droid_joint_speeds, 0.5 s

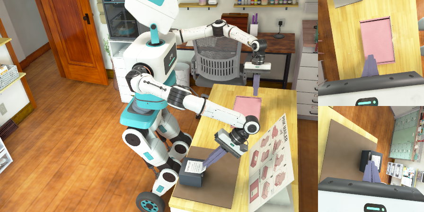R joints 102 34 -136 50 -69 111 87, 428 -468 882, -65 -29 -71, -73 -3 68, 0. L joints 98 21 -100 64 -70 77 -49, 582 82 905, 2 -24 -97, -100 -1 -1, 0. Torso joints 303. Base. Camera 641 -1372 1846, -33 75 -57, 94 33 -11

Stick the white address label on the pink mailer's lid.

[0.12, 0.01, 0.01, 0.03, -0.01, 0.10, -0.02, 1.00, 0.00, 0.00, 0.00, 0.00, 0.00, 0.00, 0.00, 1.00, 0.000, 0.000, 0.000, 0.000]
